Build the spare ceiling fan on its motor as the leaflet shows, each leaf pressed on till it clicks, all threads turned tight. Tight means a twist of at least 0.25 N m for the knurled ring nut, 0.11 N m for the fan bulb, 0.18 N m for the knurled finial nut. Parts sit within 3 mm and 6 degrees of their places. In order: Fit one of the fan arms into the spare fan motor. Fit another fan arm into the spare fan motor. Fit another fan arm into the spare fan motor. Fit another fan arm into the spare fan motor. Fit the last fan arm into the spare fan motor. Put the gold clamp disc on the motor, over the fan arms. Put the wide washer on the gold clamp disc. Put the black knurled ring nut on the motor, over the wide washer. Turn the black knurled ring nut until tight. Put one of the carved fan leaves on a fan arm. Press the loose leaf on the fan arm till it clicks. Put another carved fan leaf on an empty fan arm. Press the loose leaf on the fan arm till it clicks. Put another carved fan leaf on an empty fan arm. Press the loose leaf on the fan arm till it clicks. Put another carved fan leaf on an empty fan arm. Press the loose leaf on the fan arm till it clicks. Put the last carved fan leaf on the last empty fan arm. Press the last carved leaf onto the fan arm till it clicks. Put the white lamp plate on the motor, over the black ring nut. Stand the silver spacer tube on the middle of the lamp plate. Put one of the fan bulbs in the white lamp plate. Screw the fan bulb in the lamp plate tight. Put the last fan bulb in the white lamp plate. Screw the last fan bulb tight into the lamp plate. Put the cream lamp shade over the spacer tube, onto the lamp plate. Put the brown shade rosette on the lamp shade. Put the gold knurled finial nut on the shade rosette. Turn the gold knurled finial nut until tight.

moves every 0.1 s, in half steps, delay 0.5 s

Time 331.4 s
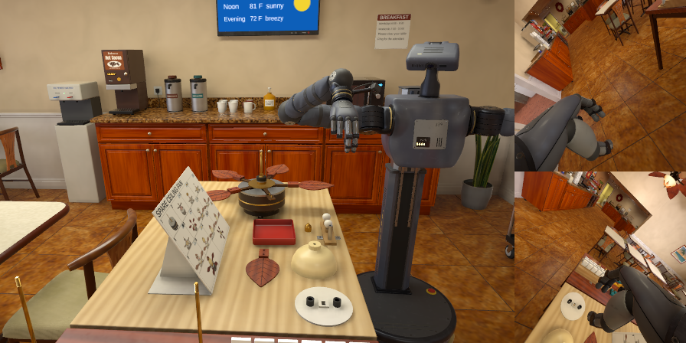C518 R563560495499598483489483402044t515517624i524576626m506577626r490541566l478539560e531551592 L736617479500600500510500599044t515483625i524424625m506423626r490460566l478461560e800564557

B499501484
B500501477
B500501469
R499500502 L498500499 B500501462
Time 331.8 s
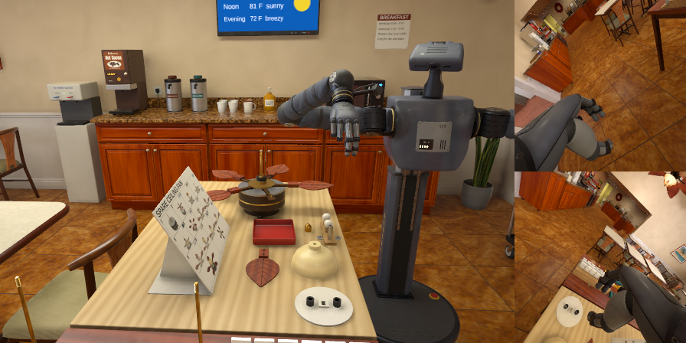C518 R561560488498598483488483402044t515517624i524576626m506577626r490541566l478539560e530551585 L734617471500600500511500599044t515483625i524424625m506423626r490460566l478461560e798564549

R498500504 B500501456
B500501450
B500501445
R499500502 L498500499 B500501440
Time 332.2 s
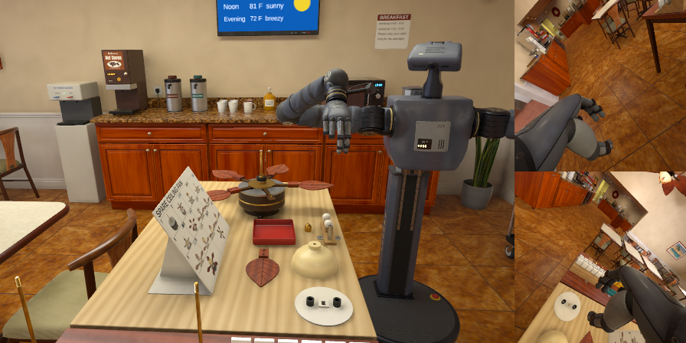C518 R556560494498598483483482403044t515517624i524576626m506577626r490541566l478539560e529551592 L728617469500600500516500599044t515483625i524424625m506423626r490460566l478461560e796564544

B500501435
B501501430
B501501426
B500501423
